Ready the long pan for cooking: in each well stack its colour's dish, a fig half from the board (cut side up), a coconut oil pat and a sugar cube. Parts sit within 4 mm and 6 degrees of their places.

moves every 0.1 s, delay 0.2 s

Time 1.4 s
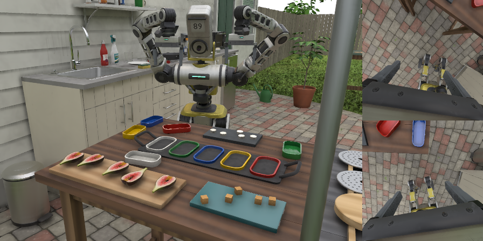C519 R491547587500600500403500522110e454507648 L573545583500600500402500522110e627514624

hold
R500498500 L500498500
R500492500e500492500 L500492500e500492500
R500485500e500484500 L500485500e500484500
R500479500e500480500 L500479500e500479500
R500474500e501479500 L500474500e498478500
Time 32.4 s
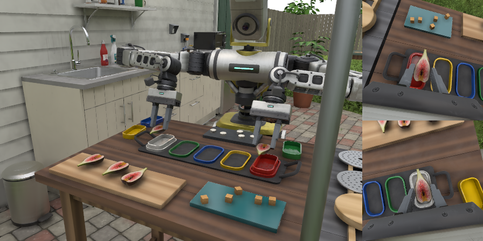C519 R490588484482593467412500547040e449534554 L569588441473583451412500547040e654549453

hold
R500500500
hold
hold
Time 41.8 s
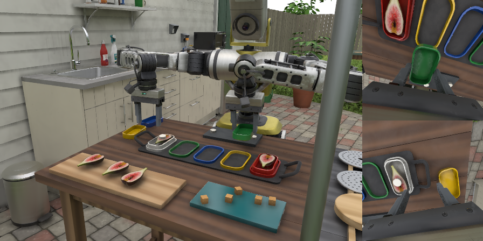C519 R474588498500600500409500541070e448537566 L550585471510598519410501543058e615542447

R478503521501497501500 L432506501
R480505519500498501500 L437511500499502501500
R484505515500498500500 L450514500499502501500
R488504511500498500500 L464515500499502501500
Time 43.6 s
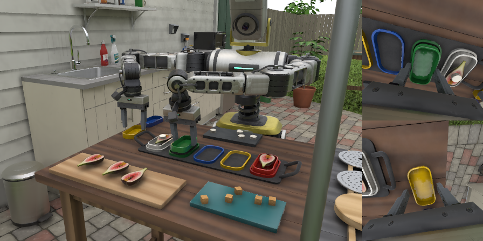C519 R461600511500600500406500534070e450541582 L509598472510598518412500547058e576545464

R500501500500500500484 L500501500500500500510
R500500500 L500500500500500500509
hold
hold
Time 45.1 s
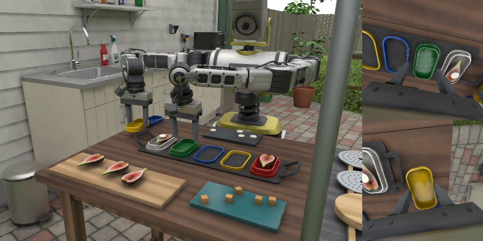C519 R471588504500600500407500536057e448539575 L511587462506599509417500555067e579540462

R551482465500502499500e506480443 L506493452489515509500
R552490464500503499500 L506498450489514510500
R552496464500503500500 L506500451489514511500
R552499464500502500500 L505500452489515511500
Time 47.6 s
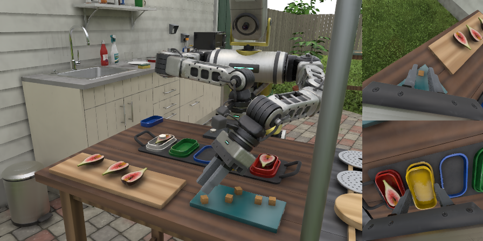C519 R549596450500600500412500547057e495535498 L518593391439578486477500597027e604553450

R500505500 L500508501
R500502500 L500504500
R500501500500500500510 L500501500500500500486
R500501500500500500509
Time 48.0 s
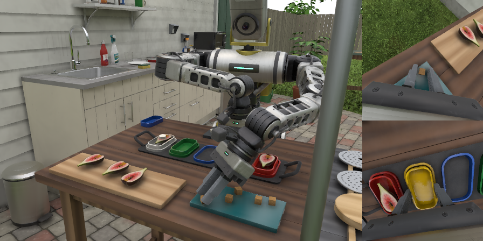C519 R549599450500600500412500547057e495537498 L518599392439578485476500597027e604555450

hold
L500500500500500500497
hold
hold
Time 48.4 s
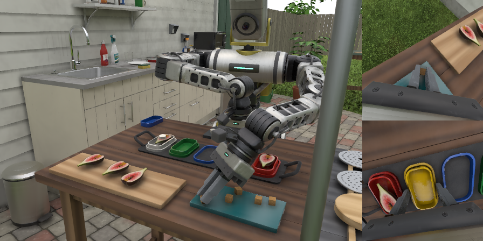C519 R549600450500600500412500547066e495537498 L518599392439578485476500597014e604555450

R500494500 L500495500
R499487501 L500488501
R494480508e491487505 L498480507500502500500
R487475516501501500500e482484510 L494475516500504500500
R478474528502501499500e471483517 L490473527500506500500
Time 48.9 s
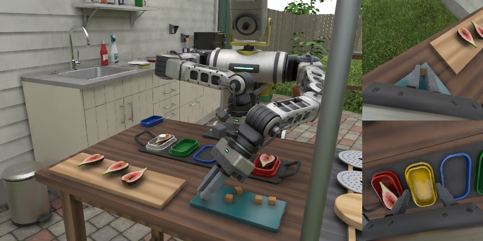C519 R547593452500600500412500547066e493534499 L518592394438578486478500598014e605553449

R470477538503501499504 L488475536500508500500
R465485545503501499500 L485482543500510500500e508494498
R462493548503501498500 L484489547500511500500e506495499
R461498550503501498500 L484496548500512500500
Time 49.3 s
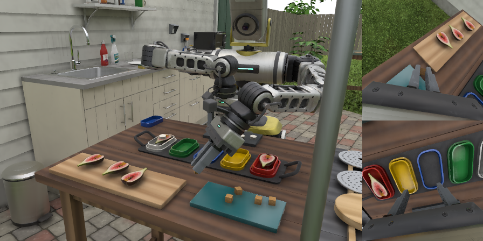C519 R535585467501600503413500549070e477528509 L513583408437578493489500599014e609550448

R461500551504501499500 L484499547500511500500
R462500550504500499500 L484500548501511500500
R461500550503500498500 L484500548501512500500
R461500550503501498500 L484500548500511500500
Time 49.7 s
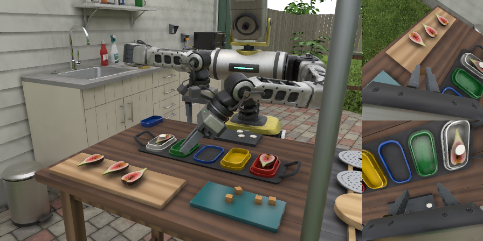C519 R516584492505600507413500549070e459530529 L505582432437578505508500600014e609550448

R461501550504501499500 L484500548500511500500e489498502
R461501551504501499500e485507568 L485500548500511500500
R461500550504501499500 L485500547500511500500
R461500550504501498500 L484500548500512500500
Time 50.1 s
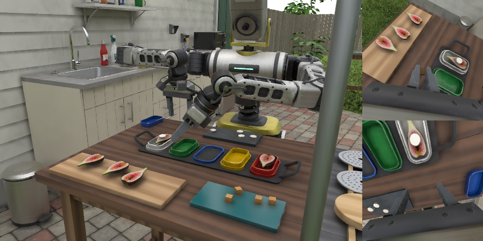C519 R501584511507599511414500551070e449534558 L499582451439578514523500597014e604550449

R461501550 L485501547501511500500
R463506548503500499500 L486502545501510500500
R466510544504501499500 L487504541500510500500
R472512536 L489505533500508500500
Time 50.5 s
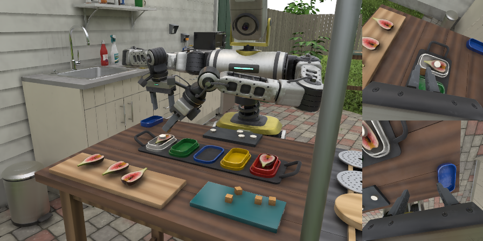C519 R485585533510599514415501552070e452541591 L492582472442578524539500592014e595551452

R479512526502500500500 L492504524500506500500
R488508515 L496503513
R494504506501500500500 L499502505
R498502502
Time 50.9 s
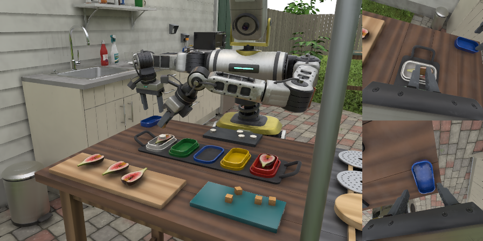C519 R476590545511598517415500553070e459544606 L489584483445578529547500588014e590552455

hold
L500500500
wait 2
R500508500 L500506500500501500500
R500517500 L500512500
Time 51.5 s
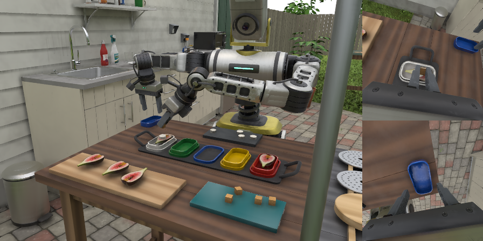C519 R475590545511598518415500553070e459545607 L489584483444578529547500588014e590552455

R500520500 L500514500
R499518500 L500513500
R499514500 L500510500
R500509500 L500506499
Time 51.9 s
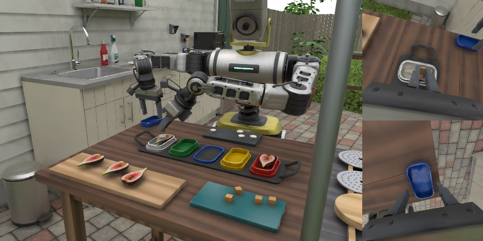C519 R475598545511598518415500553070e460544607 L489590484445578530548500588014e590556456

L500503500
R500501499500500500484 L500501500500500500509
hold
hold
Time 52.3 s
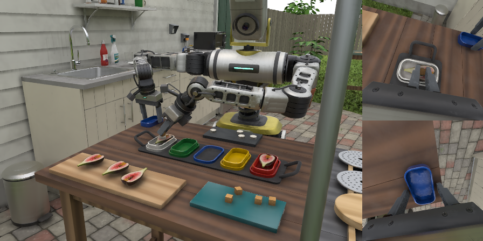C519 R475601545511598518415500553070e460544607 L489592483445578530548500588014e590557456

hold
hold
R500500500500500500496
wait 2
R500495500 L500495500
R501489499e500503499 L502488500500498500500
R506481491e493501489 L511483501499494497500
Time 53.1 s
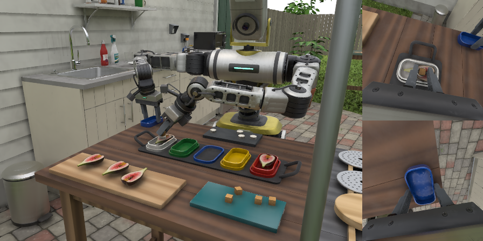C519 R475600545511598518415500553057e460544607 L489592483445578530548500588023e590556456

R512474481e486497475 L522482502497489494500
R521471468500499500500 L538487503496481490500e520470488
R528472457 L553494505496474486511
R534477449500499500500 L564499507498469483500
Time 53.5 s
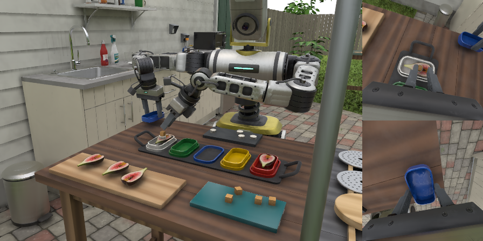C519 R479591539511598517415500553057e454543596 L496584484446582520536500593023e595547452

R537483444500499500500 L569502509500467481500
R538490443500499499500e499479422 L572503510502466480500
R537497443500499499500 L573503511504465480500
R537500443499498500500 L570506512506467481500
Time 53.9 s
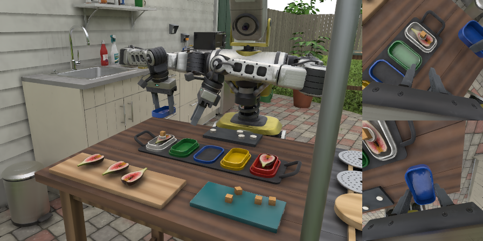C519 R494582516510598518414499551057e449534561 L524584488465594497489499599034e604537449

R537501442 L563510512508470483500e519497497
R537501442499499500500 L551512510507476487500
R537503443 L537512508506482491500
R535509445499499500500e537501449 L522508506505489494500
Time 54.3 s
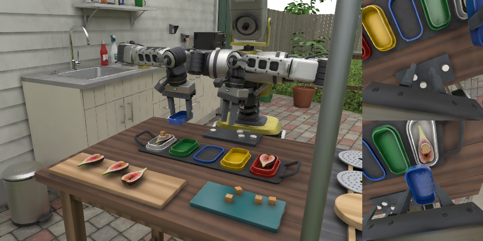C519 R510581491510598519413499549057e459530530 L553587492493600495444500583034e613535448

R531517449499498499500e537504457 L510504503
R525522459e531509468 L503502501501499499500
R517522470e524512477
R509516482
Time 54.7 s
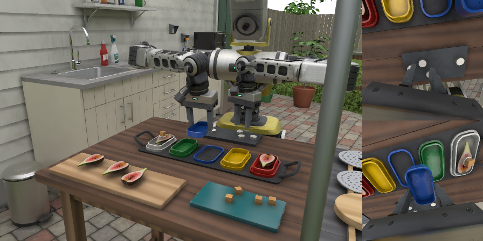C519 R527587466510598519412500548057e475532511 L562590494500600500434500575034e616536447

R503508492
R500503498
hold
hold
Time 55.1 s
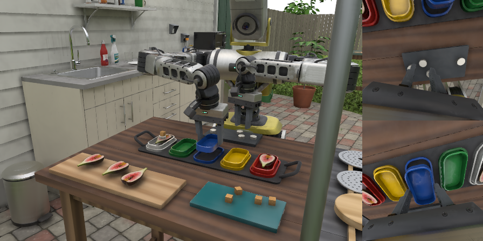C519 R530591461510598519412500547057e479534507 L561590494500600500433500575034e616536447

hold
hold
R499506500 L500508500
R499512500 L500517500
R500515500 L500520501
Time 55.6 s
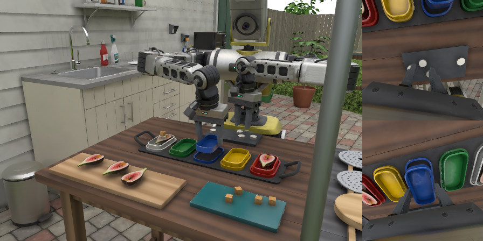C519 R529593461510598518412500547057e478535507 L561591494500600500434500575034e616537447

R500514500 L500518501
R500510500 L500514500
R500505500 L499508500
R500503500 L500504500
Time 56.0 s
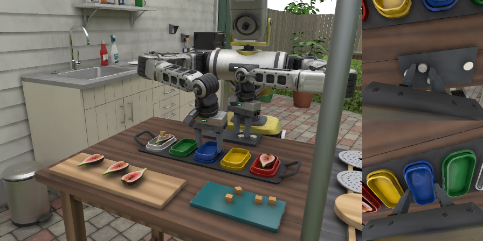C519 R529598461510598519412500547057e478538507 L561599494500600500434500575034e616542447

R500502500500500500510 L500502500500500500486
R500500500500500500509
hold
R500500500
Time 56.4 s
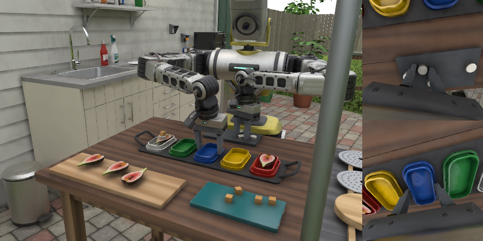C519 R529599461510598518412500547066e478538507 L561600494500600500434500575023e616543447

hold
L500500500500500500497
L500500500500500500497
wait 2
R500494500 L500494500
R498488499499500501500 L500488498
R490480495498500501500 L502481492500498500500
R479475489496501502500 L503475483500496500500
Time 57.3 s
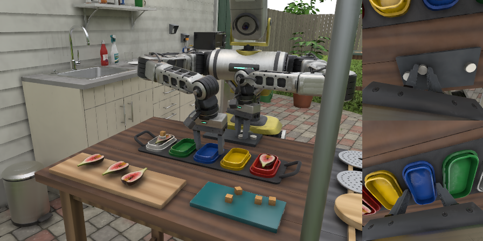C519 R529597461510598518412500547066e478537507 L561599494500600500434500575023e616541447

R463475481493502504500 L504473470500494500500
R450479474491503505485e489484512 L506476460500493500500
R441486469490504506500 L507483453500492499500
R437493467489504507500 L508489449500491499500
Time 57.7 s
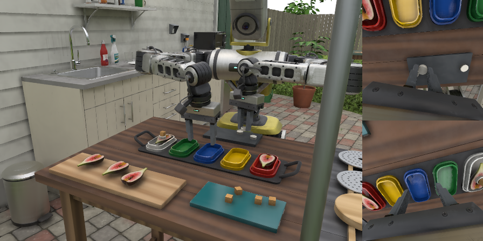C519 R514586453505600508413500550066e474531511 L563587481500600500427500569023e626536447

R435498466488504508500 L508495447500490500500
R435500467488504508500 L508500448499490500500
R437502468489504508500 L508506451499491500500
R443503470490503507500e503503497 L507510455500492500500e510503503
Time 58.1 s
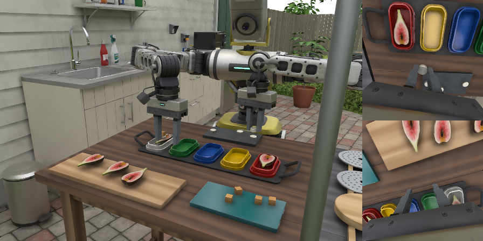C519 R489584440496600493416500555051e471531514 L566584461500600501419500559023e637537448

R455504476491502506500 L505511463500493500500
R467502483493502505500 L504508473499495500500
R481503490 L502505485499497500500
R492501494498500501500 L501503494
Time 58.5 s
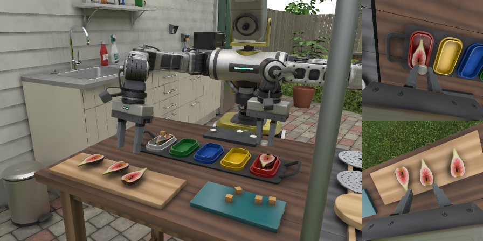C519 R466585429486597480419500558051e473533512 L569588443500600501413500549023e641538448

L500501498
hold
hold
hold
